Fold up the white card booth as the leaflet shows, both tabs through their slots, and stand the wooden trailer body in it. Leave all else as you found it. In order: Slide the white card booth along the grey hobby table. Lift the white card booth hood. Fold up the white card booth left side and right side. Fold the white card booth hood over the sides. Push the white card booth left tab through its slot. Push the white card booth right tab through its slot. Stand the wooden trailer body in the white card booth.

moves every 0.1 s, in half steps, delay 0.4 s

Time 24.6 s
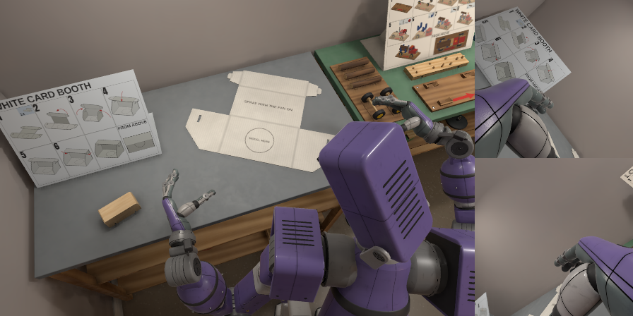C561 R602692397401514495492477597096t515488623i521606624m504606625r487607622e671741322 L464693344549507587587501450096t515512623i521394624m504394625r487393622e491758273

hold
R500496500 L500496500e501494490
R500484500e503484498 L499486498e503478473
R499470498e502468496 L499474498e503462461
R501460497e502456496 L499462498e502450460
R500452500e503450498 L500452500502500499500e496442461
R500448500e504448502 L500446500e487442466
R500450500502500499500e503452501 L500452500e489448474
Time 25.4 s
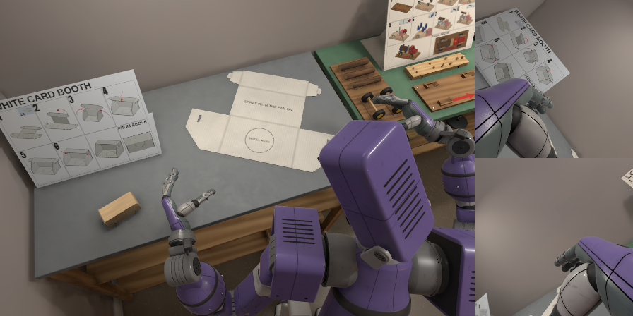C561 R602689397401514495492476597096t515488623i521606624m504606625r487607622e671737322 L464690344549507587587501450096t515512623i521394624m504394625r487393622e491754268

R500456500e501456497 L502456499e493452481
R500460500e499460498 L500460500e498456485
R500460500e498458497 L500458500e496454486
R500458500e501456497 L500458500e495452484
